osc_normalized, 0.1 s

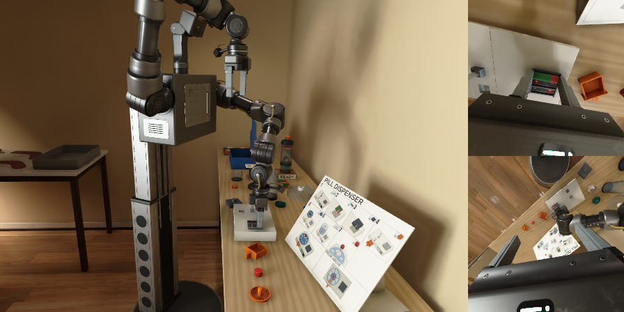R 361 -139 571, 0 0 -100, 0 100 0, 110. L 444 -63 64, 0 0 -100, 38 -92 0, 49. Base. Camera 756 -1108 630, -37 89 -26, 92 39 2

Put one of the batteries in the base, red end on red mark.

[0.000, 0.000, 0.000, 0.000, 0.000, 0.000, -1.00, 0.000, 0.002, -0.002, 0.000, 0.000, 0.000, -0.08, 0.000, 0.000, 0.000]
